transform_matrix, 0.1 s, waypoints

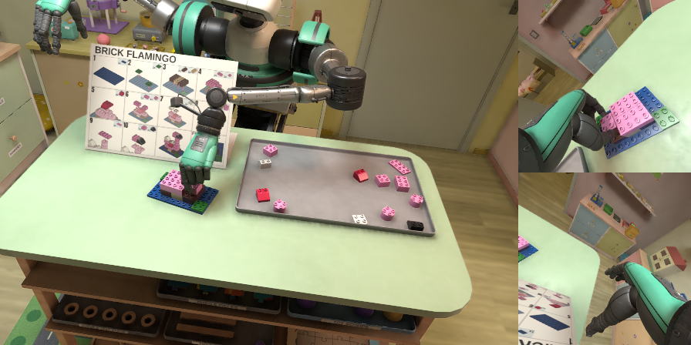R 497 -360 1106, 0 0 -100, 100 0 0, 96, tips 15 -12 123, 21 106 124, 4 106 125, -13 107 122, -28 104 102. L 618 27 850, 0 0 -100, -100 6 0, 15, tips 15 -25 124, 15 -65 125, 7 -45 62, -10 -43 56, -22 -42 51. Base. Camera 1286 357 1499, -75 -18 -63, -29 95 7
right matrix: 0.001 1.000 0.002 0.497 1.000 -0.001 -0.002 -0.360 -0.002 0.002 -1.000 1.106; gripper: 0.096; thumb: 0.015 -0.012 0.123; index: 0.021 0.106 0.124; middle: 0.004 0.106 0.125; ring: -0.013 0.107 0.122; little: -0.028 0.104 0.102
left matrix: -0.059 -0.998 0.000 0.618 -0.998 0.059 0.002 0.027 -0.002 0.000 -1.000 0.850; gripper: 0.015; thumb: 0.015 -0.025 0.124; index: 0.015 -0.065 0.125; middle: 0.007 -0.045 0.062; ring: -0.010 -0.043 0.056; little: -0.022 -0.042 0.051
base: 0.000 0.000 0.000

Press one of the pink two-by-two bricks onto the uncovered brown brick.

right matrix: 0.001 1.000 0.000 0.497 1.000 -0.001 -0.002 -0.360 -0.002 0.000 -1.000 1.105
left matrix: -0.046 -0.999 -0.003 0.618 -0.999 0.046 0.003 0.027 -0.002 0.003 -1.000 0.834; gripper: 0.001; thumb: 0.019 -0.058 0.112; index: 0.021 -0.035 0.112; middle: 0.007 -0.045 0.063; little: -0.022 -0.042 0.050
